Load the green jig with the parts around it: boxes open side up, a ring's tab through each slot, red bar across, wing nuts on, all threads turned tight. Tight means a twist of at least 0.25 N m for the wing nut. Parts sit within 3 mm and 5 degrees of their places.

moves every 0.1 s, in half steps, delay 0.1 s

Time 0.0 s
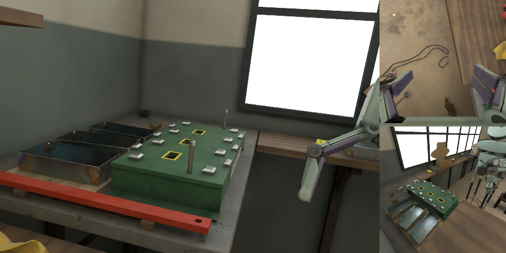C514 R548539317470590470412485545120e616493259

hold
R500486500
R500464500
R500454500e495494504
R500458500e492498503
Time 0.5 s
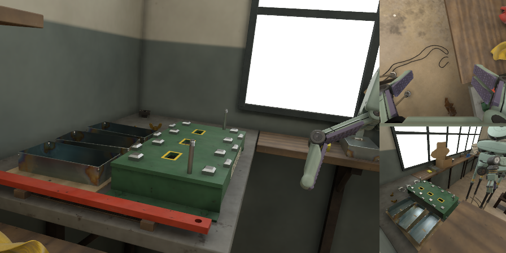C514 R548534317469590470412485545120e616492260

R500472500
hold
R500498500
hold
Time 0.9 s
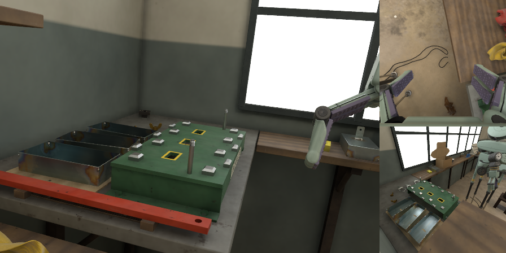C514 R549529317470590470412485545120e615492260

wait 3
Re485520497
Re476532496
hold
hold
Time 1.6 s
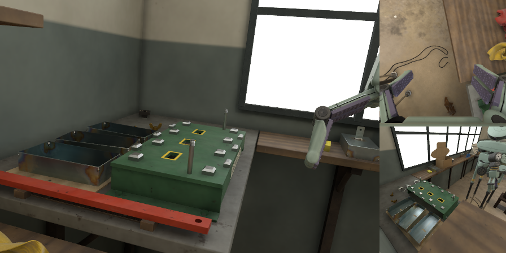C514 R548529317470590470412485545120e612495260

hold
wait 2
B502498501
B507494503
R498500501 B512488506
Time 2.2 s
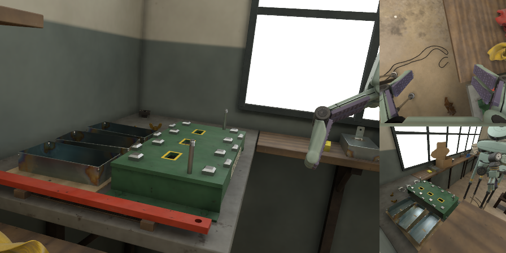C514 R548529317470590470412485545120e612496260

B518483509
B523478512
B528473514
B532470515
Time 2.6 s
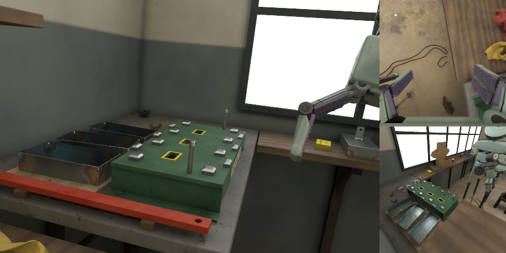C514 R545529323470590469411485543120e610496268

B536467517
B539464520
B541461521
B543460521
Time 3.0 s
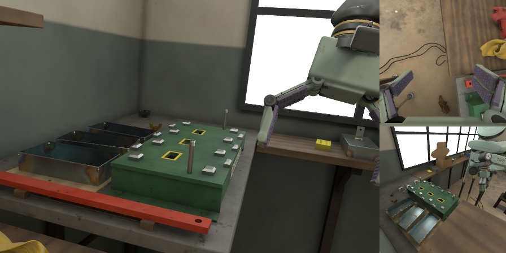C514 R539529336472590468409485538120e607496284

B543460521
B544459522
B544459522
B542460521
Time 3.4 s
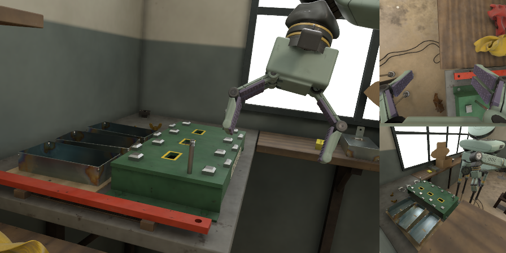C514 R530529351474590466406485532120e601496304

B539463519
B537465518
B534468517
B530472515
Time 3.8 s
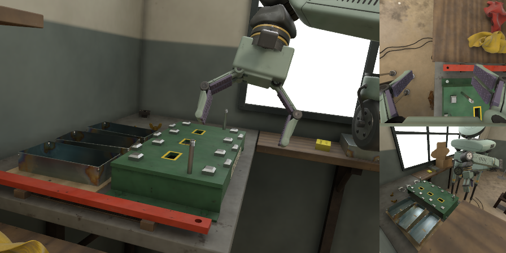C514 R520529366477590464404485525120e593496326

B525476513
B520481510
B516485507
B511490505
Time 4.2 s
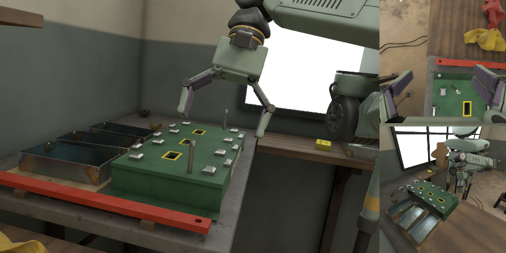C514 R514529374478590463404486522120e590496334

B505496503
hold
hold
hold
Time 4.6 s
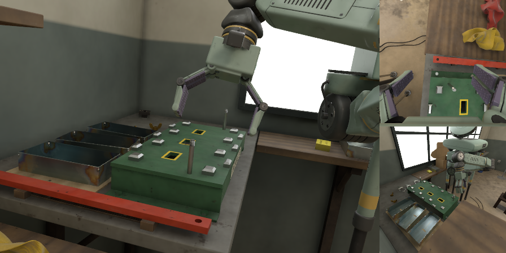C514 R513529375478590463403485521120e589496337

hold
R482496509502510499500e495484506
R460492521502524496500e485470514
R436488535502538496500e460482514
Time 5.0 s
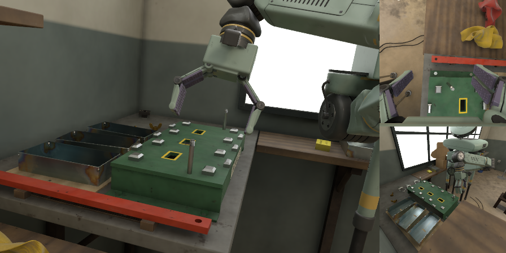C514 R509529377477591466405487529120e587492338

R415484544503550498493e436504509
R397494553502562499500e421518509
R387510557500568500500e413530509
R386522558498570504500e417540511
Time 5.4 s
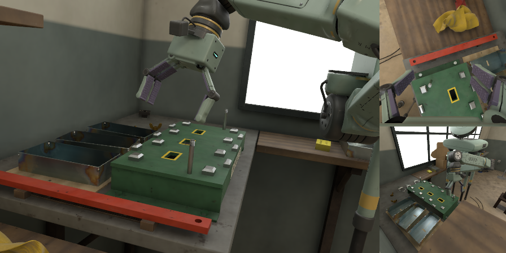C514 R487528389467592479426488567113e570495341

R384530560496570508500e423542515
R384536560493568511500e427546517
R386534558493568513500e431550518
R386534558489568516500e432552523
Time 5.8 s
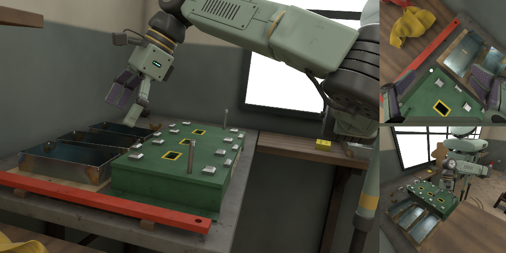C514 R462535402455589496470489595113e553505345

R390534558488564520500e438548525
R401530552488556520500e450542524
R416524542489546519500e459536522
R439518532492534516500e472526517
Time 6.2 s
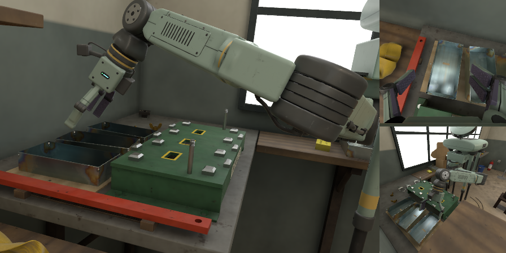C514 R442541412447584509509496599113e543511350

R462514519496522511500
R482506509498512507500
R494500502500504503500
R500500500
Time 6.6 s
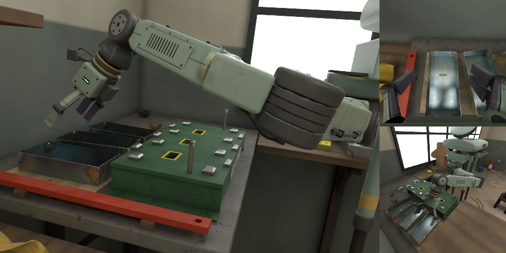C514 R435543416443581514524500597113e538516353

hold
hold
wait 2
R500522500
R498548501
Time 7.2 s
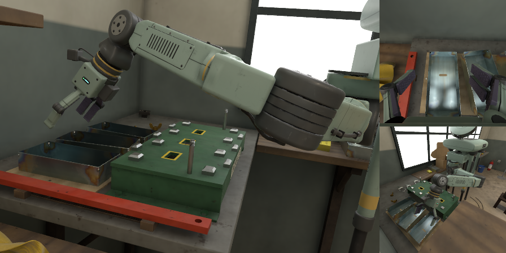C514 R435543416443581514524500597113e538516352

R498568501500498500500
R498578501e502534493
R500572503e504530495
R501560502
